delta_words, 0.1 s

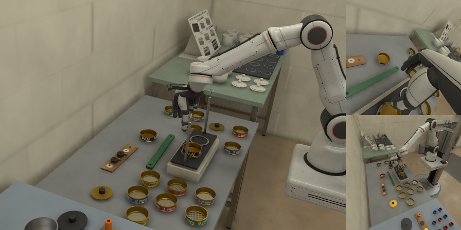R 106 763 1462, 1 100 -1, -21 1 98, 96, tips 21 8 177, 34 125 178, 9 125 178, -14 57 91, -31 56 82. Base. Camera 1688, 4 45 89, 100 -9 0

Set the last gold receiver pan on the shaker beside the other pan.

R left 41 down 7 away 42 tipaway 1 cw 8 open 1t500500500i500500500m500501500r500500502l501500502 B500500500
